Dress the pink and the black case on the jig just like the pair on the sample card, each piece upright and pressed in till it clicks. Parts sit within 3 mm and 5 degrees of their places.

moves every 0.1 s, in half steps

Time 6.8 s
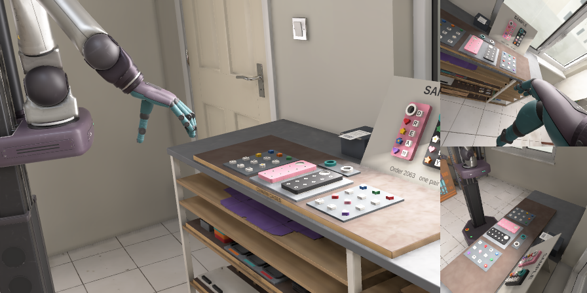C517 R459588576500600500599500516096t515488623i521606624m504606625r487607622l472604602e382480612

R498500500
Rm500498500
Ri498500500m500481499r500489501l500498501
Ri496500500m500456485r500458494l502476507
Ri495500500m502446462r502437467l506446496
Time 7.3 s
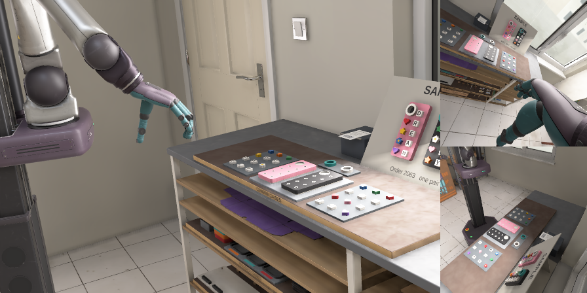C517 R459588576500600500599500516096t515488623i520606624m504593625r487598622l472602604e382480612

Rm502461457r503451448l507440468
Ri498500500m502484470l505463455
Rl501490466
Rm500499494
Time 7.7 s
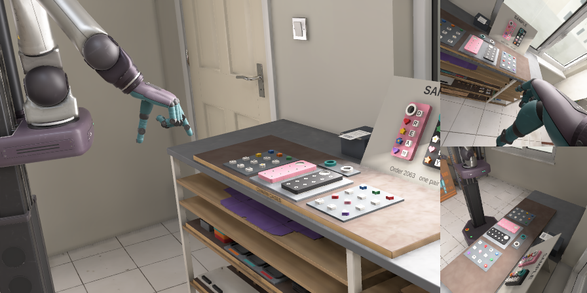C517 R459588576500600500599500516072t515488623i515605624m506544578r490539571l479538566e382480612

Rm500500496r500500498l500502495
Rr500501496l501501497 B505499500
Rr500501496 B516497500
Rr500500498l500500499 B532494500
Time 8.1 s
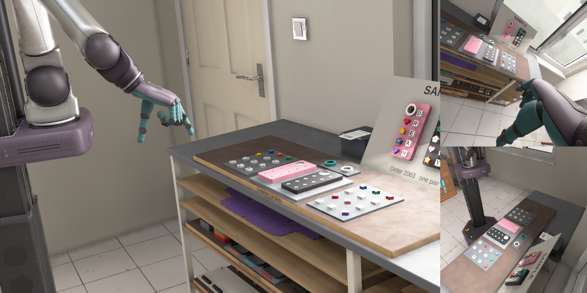C517 R461588576500600500599500516072t515488623i515606624m506544575r490540567l479539560e385480612

Rr500500499 B545491500
B554489500
B556488500
B552489499
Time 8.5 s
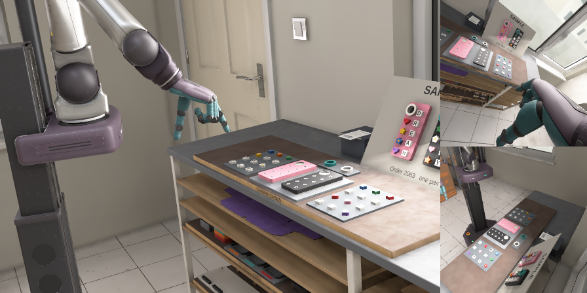C517 R484588576500600500599500516072t515488623i515606624m506544575r490540566l479539560e406480611

B543491499
B530494500
B515497500
hold
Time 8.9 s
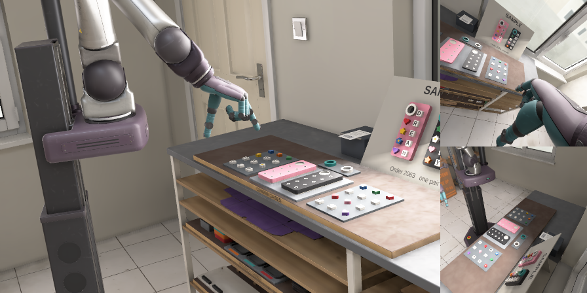C517 R498589575500600500599500516072t515488623i515606624m506544575r490540566l479539560e420480611

hold
R498498502
hold
hold
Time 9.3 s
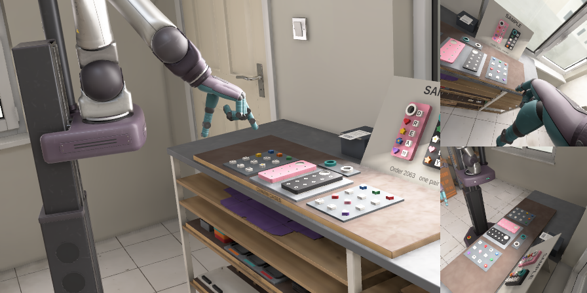C517 R497588575500600500599500516072t515488623i515606624m506544575r490540566l479539560e420480611

hold
hold
R507510507500512500500t500503501i500497501
R521522514500522500500t500512501i500489501
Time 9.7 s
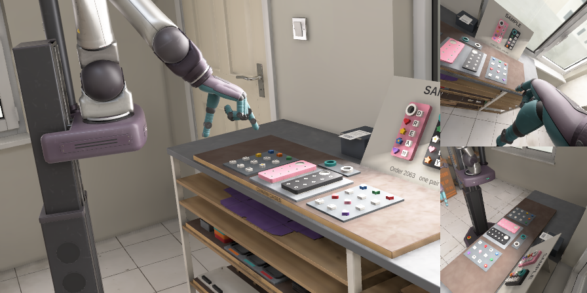C517 R497589575500600500599500515071t515488623i515605624m506544575r490540566l479539560e420480611

R535536524500530500500i500489501
R546546528500534500500t500512500i500487500
R551554531500534500500t500511500i500487500
R553556533500534500500t500513500i500487500
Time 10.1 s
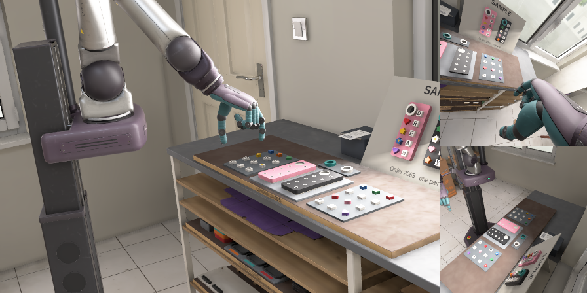C517 R505596579500600501600500495046t515504624i515587625m506544575r490540566l479539560e425481608

R555558534498534500500t500513500i500487500
R555558534498534498500t500511500i500488500
R557558534498532498500t500510500i500495500
R555558534500532498500t500508500i500496500
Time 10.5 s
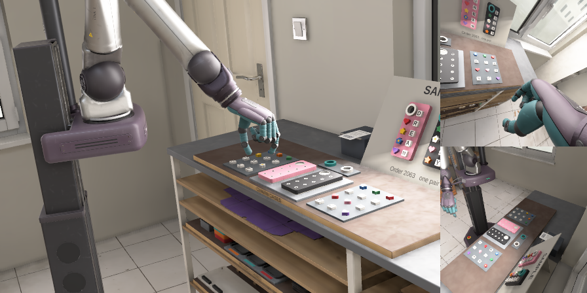C517 R515607585500600500597500475024t515519624i515573625m506544574r490540566l479539560e435485603

R555556534500534500500t500502499i500495499
R555556534500534500500t501515496i502480495m500500497r500500498l500500498
R556558536498534500500t500506499i500494499m500500499r500500499l500500499e582546482
R555558534498534498500t501518496i501486496m500500498r500501498l500500498e582554480
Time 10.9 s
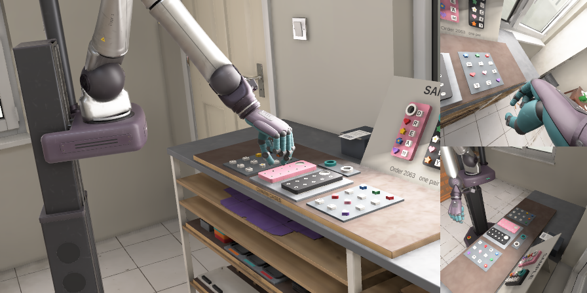C517 R525617591500600500590501456006t516531622i517560623m506544573r490540565l478539558e449492600

R555558534500534500500t499493502i498510503m500500502r500500501l500500501e583556486
R555556534500532498500
R556558536500532500500
R556556536498532500500
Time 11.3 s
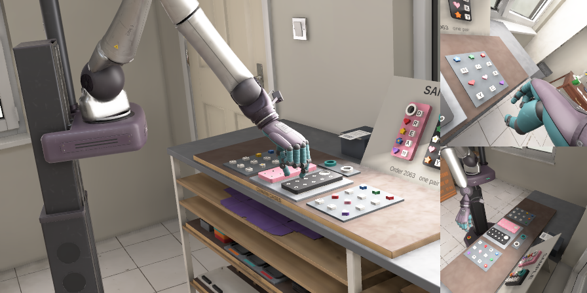C517 R535627597500600501579500439016t515525624i515569625m506544574r490540566l478539559e464502598

R560546535498534500500i500501500
R562536537498534498500
R560532537500534498500
R553534535500534498500
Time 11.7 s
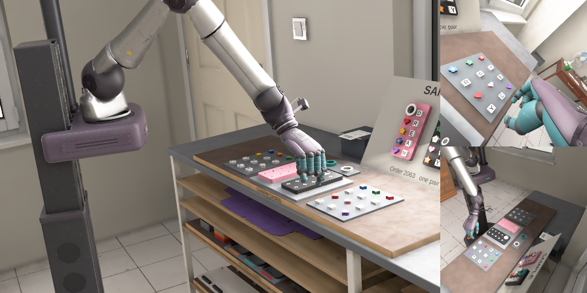C517 R546635603500600500565500424018t514524624i515569625m506544574r490540566l478539559e477512603

R537538525500534500500
R521536514500530500500
R507524507500522500500
hold
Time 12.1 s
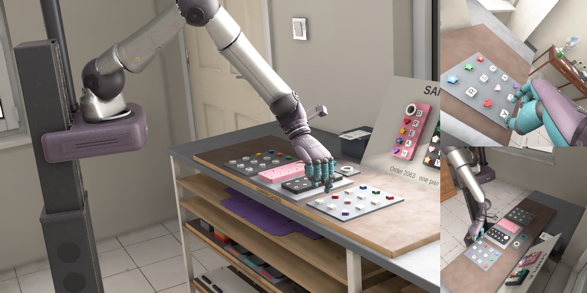C517 R551641607500600500551500414018t515524624i515569625m506544574r490540566l478539559e484520606

R498502500
hold
hold
R494512499
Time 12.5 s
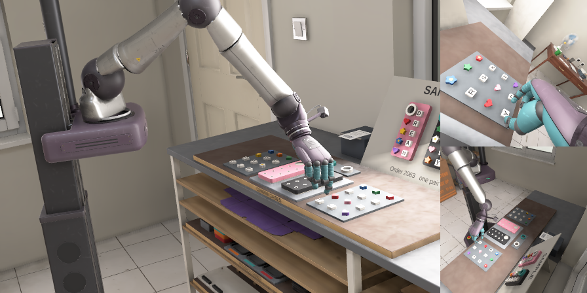C517 R551642607500600500549500413018t515524624i515569625m506544574r490540566l478539559e485521607

R489524498
R487534498
R492536500e513528495
R496530499e511526496
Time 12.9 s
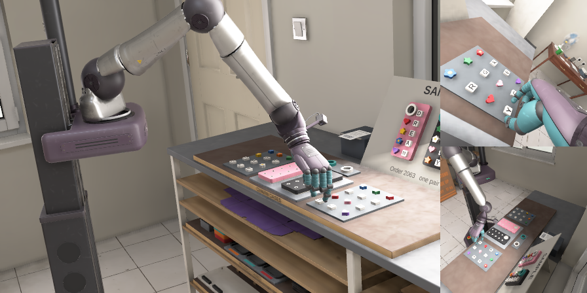C517 R550648607500600500549500413018t514524624i515569625m506544574r490540566l478539559e487524607

R498524500e509522496
hold
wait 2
Rt501500500i500501500
R496502501t501505500i500496500
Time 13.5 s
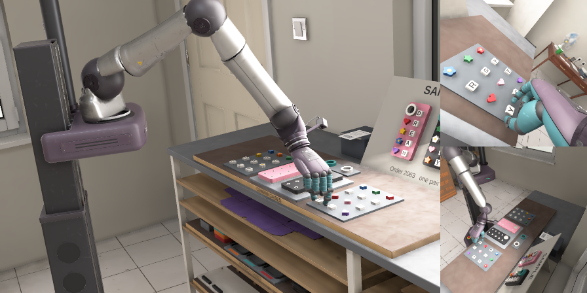C517 R550649606500600500549500413018t514524624i515569625m506544574r490540566l478539559e488526606

hold
Ri500495500
Rt500504500i501494500
hold
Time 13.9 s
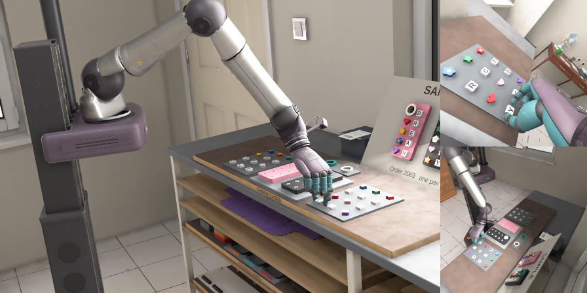C517 R550649606500600500549500413011t515529624i515567626m506544574r490540566l478539559e488526606

Rt500501500i501493499
Rt500498500i501493499
Ri500494500
Ri500496500
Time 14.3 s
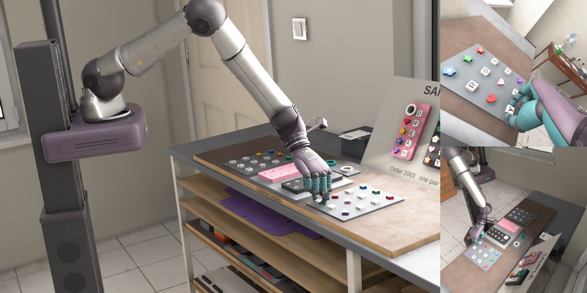C517 R550649606500600500549500413009t515528624i516561626m506544574r490540566l478539559e488526606

R496502503i500495500
Ri501493500
hold
Rt500504499i501495498
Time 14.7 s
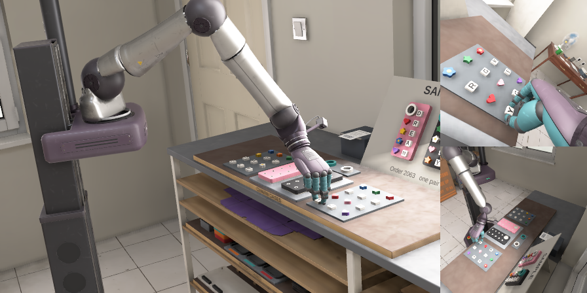C517 R550649606500600500549499413009t515527624i516558627m506544574r490540566l478539559e487526606

Rt500508498i501492496m500500498r500500499l501500499
Rt501511498i502490496m500500497r500500497l501500497
Rm500500497
Rm500500497r500500497l501500497
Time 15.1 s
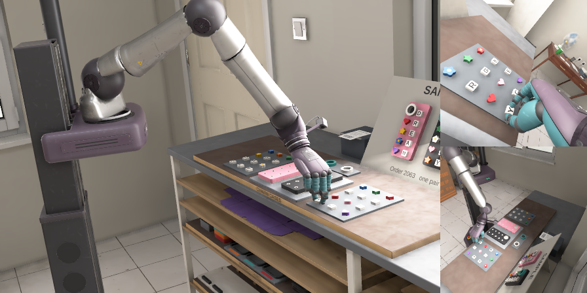C517 R550649606500600500549500413006t515529624i516556625m506544572r490540564l479539557e488526606

Rm500500497r500500497
Ri501491497m500500497r500500497l500500498
Rt501509498m500500497r500500497l500500498
hold
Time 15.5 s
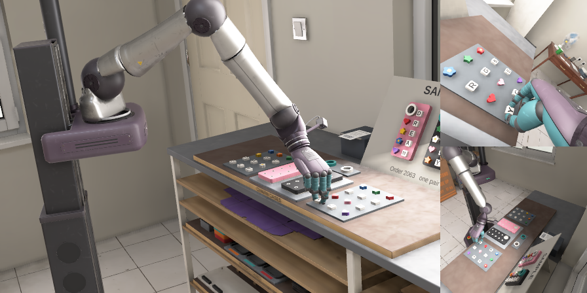C517 R550649606500600500549500413007t515529624i516557626m506544568r491540560l479539554e487526606

R496494503m500500497r500501497l500501498
R496484503
R495466507t502509498m500500497l500501498
R495450517r499501499l500501499
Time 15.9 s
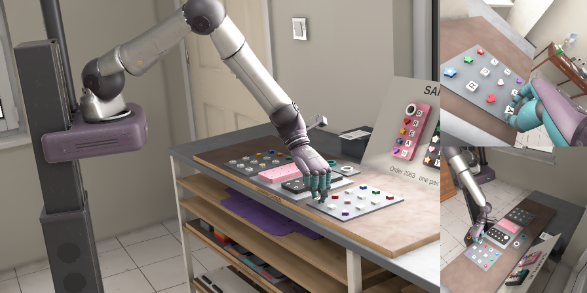C517 R550647607500600500549500413007t515529625i516557626m506544565r491541557l479540552e487524606

R489446541
R480452567m500501499r499501499l500501499
R461470583
R446488582
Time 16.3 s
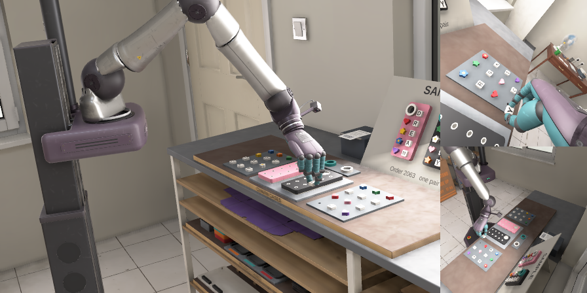C517 R547639616500600500549500413007t516529625i516557626m506545563r490542556l478542551e484518611

R441506564r500502499
R447516543
R466520525
R484520513
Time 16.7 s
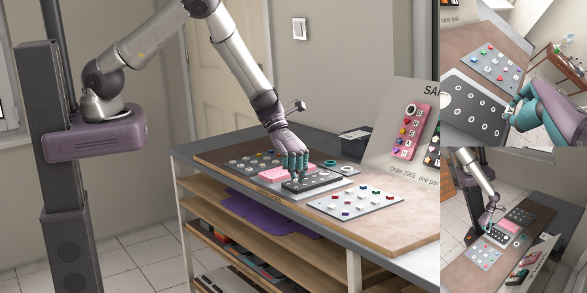C517 R538641625500600500549500413007t516529625i516557626m506545563r490543555l478542551e485516615

R495514507
R498508502
hold
hold
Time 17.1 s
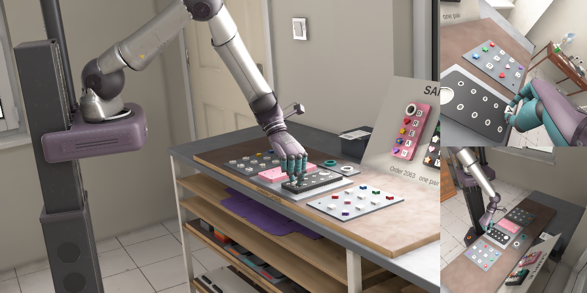C517 R537643626500600500549500413007t516529625i516557626m506545563r490543555l478542551e486518616

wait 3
R498498498
hold
hold
R496500501
R496502503
R496506503
R498508502
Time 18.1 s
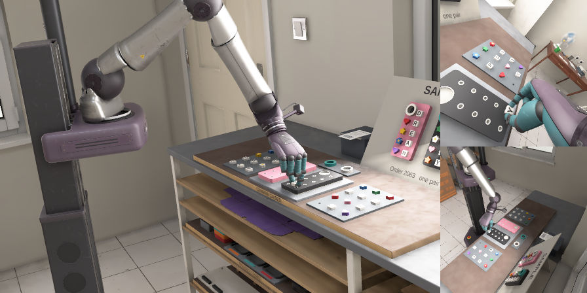C517 R537643627500600500549500413007t516529625i516557626m506545563r490543555l478542551e487518616

hold
hold
hold
R499500496
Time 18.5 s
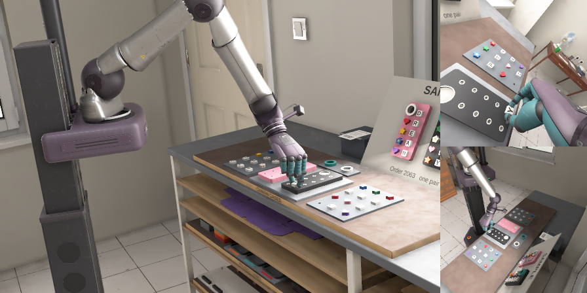C517 R537644627500600500549500413007t516529625i516557626m506545563r490543555l478542551e487518616

hold
R500500498
R500500500
R498500502
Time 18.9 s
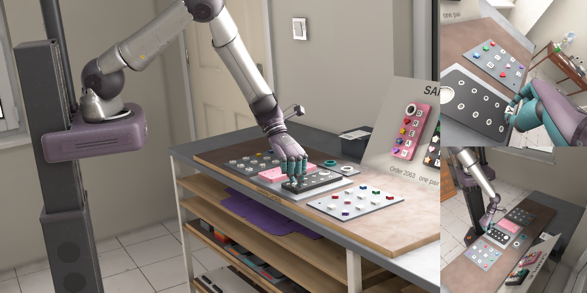C517 R537644627500600500549500413007t516528625i516557626m506545563r490543555l478542551e487518616

R496500503
R494500501
hold
R495498497
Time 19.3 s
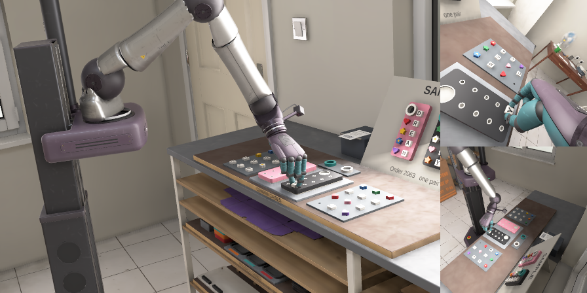C517 R537644627500600500549500413007t516529625i516557626m506545563r490543555l478542551e487518616

R497498494
R499498496t501510497i501492497
R502498498
R500500500
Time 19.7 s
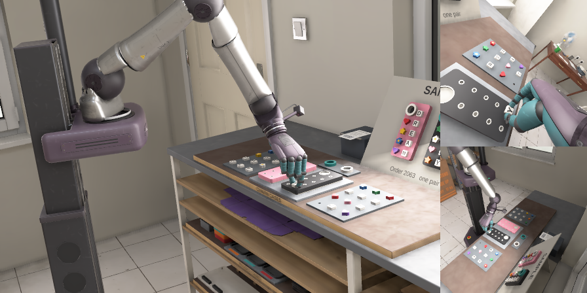C517 R537644627500600500549500413007t517529624i516557626m506545563r490543555l478542551e487518616

hold
R498502500
hold
hold
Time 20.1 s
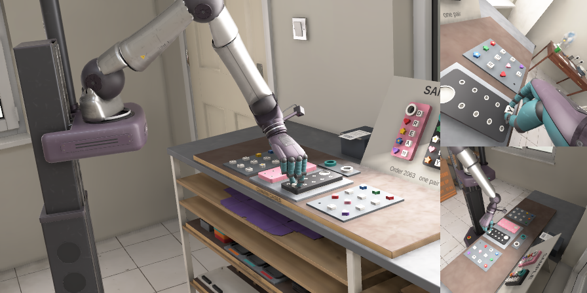C517 R537645627500600500549500413007t517529624i516557626m506545563r490543555l478542551e487519616

hold
Rt500507498i501493498
Rt500502499i500498499
Rt500499500i500501500
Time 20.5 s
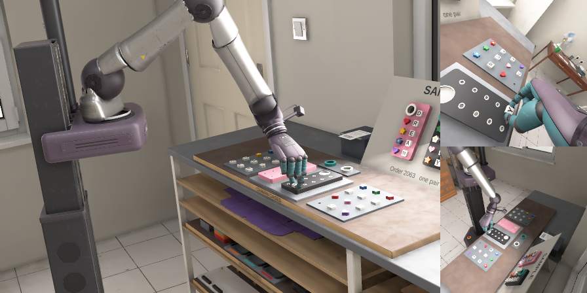C517 R537645627500600500549500413008t516528624i516558626m506545563r490543555l478542551e487519616

R498498500t500497500i500503500
Rt500495500i499505500
hold
Rt499500500i500506500m500500502r500499502l500499501
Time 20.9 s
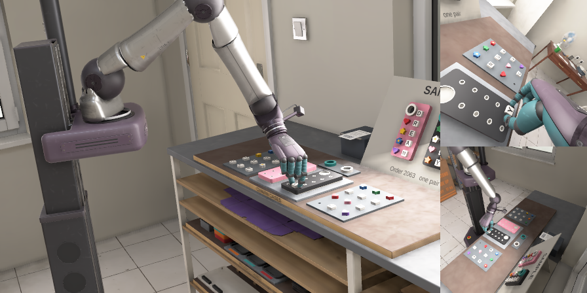C517 R537645627500600500549500413015t516524624i515562626m506545563r490543555l478542551e487519616

Rt499503500i500504500m500499506r500498506l501498505
Rm500499504r500499504l500499504
Rm500499506r500497504l500500504
Rt500501500m500500505r500498504l500499504
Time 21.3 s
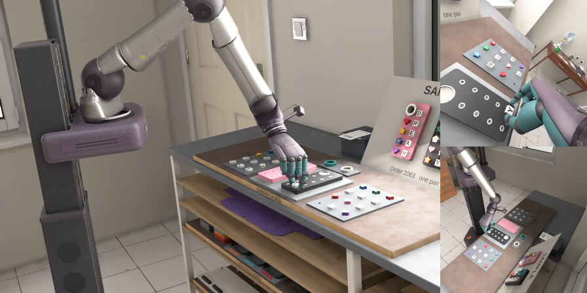C517 R537644627500600500549500413014t515526624i515566626m506544568r490542560l478540555e487519616

Rm500500505l501499504
R498496498
R498484498m500500502r500500502
R496472501
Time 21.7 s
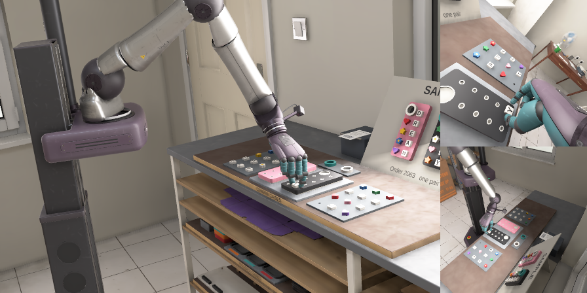C517 R537644627500600500549500413013t516527624i515566626m507544574r490539565l479539559e487518616

R490470514r500501501l500500501
R484478525r500501501
R486488523
R492494512
